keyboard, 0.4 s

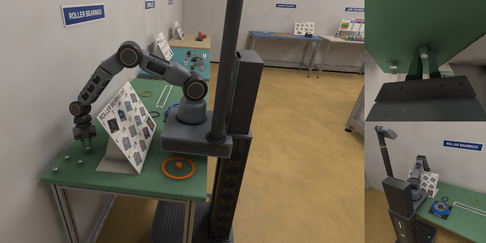R -415 649 880, 14 94 -31, 92 0 40, 17. Base. Camera 677, 2 49 87, 100 -5 0

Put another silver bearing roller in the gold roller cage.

> d3 r60 w23 e9 x9
